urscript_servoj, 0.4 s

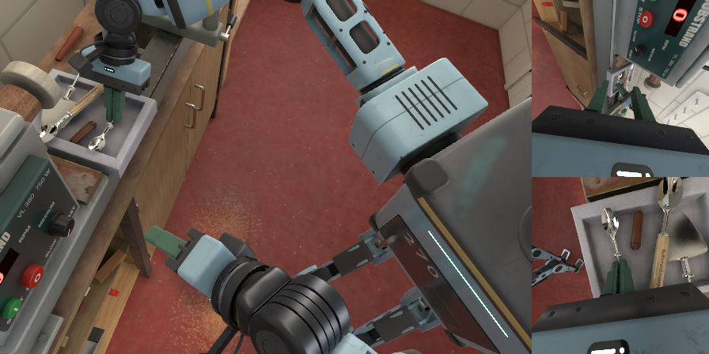R joints 3 112 1 81 134 -61 118, 476 -574 178, 26 27 -93, 71 -70 0, 2. L joints 135 -2 -95 80 -84 37 -61, 509 -242 336, 29 -75 -60, 37 -49 79, 40. Torso joints 428. Camera 556 -113 798, -40 -30 -87, -84 50 22
servoj([0.0573, 1.9470, 0.0207, 1.4171, 2.3442, -1.0729, 2.0674]) # right
rq_move(250) # right
servoj([2.3568, -0.0295, -1.6563, 1.3903, -1.4676, 0.6395, -1.0632]) # left
rq_move(162) # left
set_torso([0.428])

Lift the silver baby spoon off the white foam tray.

servoj([0.0866, 1.9522, 0.0122, 1.4165, 2.3440, -1.0944, 2.0733]) # right
rq_move(254) # right
servoj([2.3727, -0.0321, -1.6612, 1.4055, -1.4764, 0.6454, -1.0270]) # left
